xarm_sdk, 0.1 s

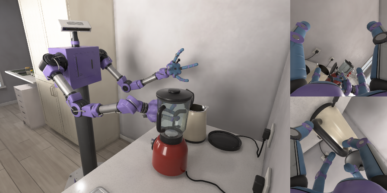R 892 -135 1067, 75 58 -32, 26 19 95, 115, tips 0 -101 179, 28 0 179, 0 34 133, -27 0 178. L 842 203 1303, 75 -55 38, -29 24 93, 195, tips 0 110 179, 110 0 179, 0 -110 179, -110 0 179. Camera 1114 -989 1495, -41 85 -34, 90 44 1
right.set_servo_cartesian([891.9, -134.9, 1067.0, 108.6, -0.1, 127.4])
right.set_gripper_position(502)
right.move_thumb(0.0, -100.6, 178.8)
right.move_index(27.9, -0.2, 178.7)
right.move_middle(0.2, 34.2, 132.5)
right.move_ring(-27.5, 0.2, 178.4)
left.set_servo_cartesian([841.8, 202.6, 1302.6, 67.7, 1.2, 53.1])
left.set_gripper_position(850)
left.move_thumb(0.0, 109.8, 178.8)
left.move_index(109.8, 0.0, 178.8)
left.move_middle(0.0, -109.8, 178.8)
left.move_ring(-109.8, 0.0, 178.8)

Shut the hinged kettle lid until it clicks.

right.set_servo_cartesian([898.3, -130.5, 1068.1, 112.1, 0.2, 127.4])
right.move_index(27.3, 0.1, 178.0)
right.move_middle(0.1, 33.9, 132.5)
right.move_ring(-27.8, -0.4, 177.8)
left.set_servo_cartesian([841.8, 202.7, 1302.6, 67.7, 1.2, 53.1])
